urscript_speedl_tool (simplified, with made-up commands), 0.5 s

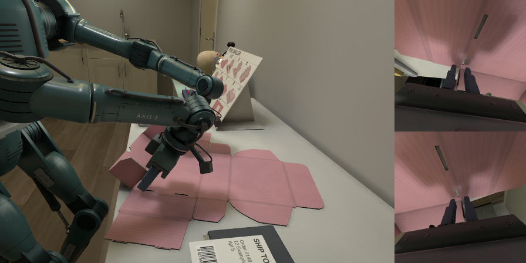R -107 350 525, -54 84 8, -15 0 -99, 20. L -72 348 756, -54 83 8, -14 1 -99, 20. Base. Camera 1179, 1 39 92, 100 -3 0

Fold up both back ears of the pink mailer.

right: speedl(in_tool([0.062, 0.008, -0.070, 0.04, 0.53, 0.01]), a=5)
right: rq_move(116)
left: speedl(in_tool([0.063, -0.006, -0.070, -0.04, 0.53, 0.01]), a=5)
left: rq_move(116)
set_base([0.000, 0.000, 0.000])
